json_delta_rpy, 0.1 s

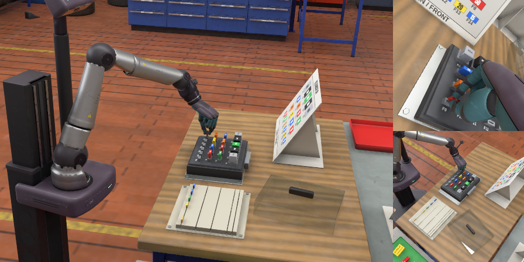R 396 440 77, -2 -1 -100, 99 15 -2, 0, tips 15 39 124, 17 54 125, 6 45 63, -10 43 56, -22 41 51. Base. Camera 1057 -1339 935, -34 85 -41, 92 38 3

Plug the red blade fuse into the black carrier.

{"arm": {"position": {"x": -0.2, "y": -0.3, "z": -1.3}}}
